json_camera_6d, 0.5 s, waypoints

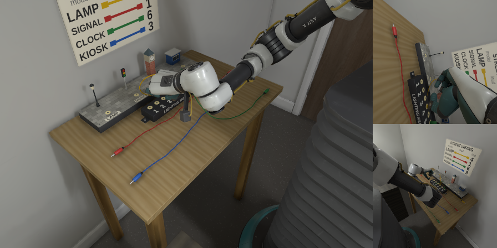R -76 -89 872, -4 19 98, -98 -22 0, 6, tips 17 32 107, 18 62 108, 6 43 74, -10 40 66, -21 39 60. Base. Camera 633, -1 -73 -69
{"arm": {"position": [-0.076, -0.089, 0.872], "rotation": [-0.215, 0.957, -0.194, -0.976, -0.220, -0.002], "gripper": 0.006, "thumb": [0.017, 0.032, 0.107], "index": [0.018, 0.062, 0.108], "middle": [0.006, 0.043, 0.074], "ring": [-0.010, 0.040, 0.066], "little": [-0.021, 0.039, 0.060]}, "base": [0.000, 0.000, 0.000]}

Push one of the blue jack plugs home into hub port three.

{"arm": {"position": [-0.097, -0.009, 0.802], "rotation": [-0.431, 0.645, -0.631, -0.895, -0.394, 0.209], "gripper": 0.006, "thumb": [0.017, 0.032, 0.107], "index": [0.018, 0.062, 0.108], "middle": [0.006, 0.043, 0.074], "ring": [-0.010, 0.040, 0.066], "little": [-0.021, 0.039, 0.060]}, "base": [0.000, 0.000, 0.000]}
